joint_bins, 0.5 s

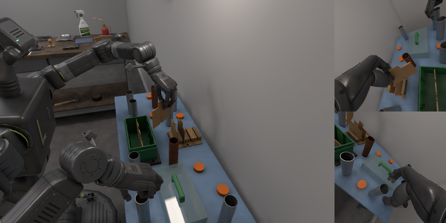R joints 103 89 -72 128 -94 76 -150, 407 -346 171, 0 0 -100, 98 17 0, 51, tips 15 13 124, 24 80 126, 6 80 125, -10 41 66, -22 39 59. L joints 116 24 -87 84 98 -62 11, 560 -19 224, 2 -4 -100, -61 79 -4, 0, tips 15 -42 124, 24 -52 126, 6 -53 124, -10 -43 56, -22 -42 51. Torso joints 191. Base. Camera 398 -667 659, 21 79 -57, 97 -26 0

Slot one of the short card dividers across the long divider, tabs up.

128 128 128 128 128 128 128 138 128 128 128 128 128 128 128 128 128 128 128 128 128 128 128 115 127 148 135 162 118 58 0 128 128 128 128 128 128 128 128 128 128 128 128 128 128 128 128 128 128 128
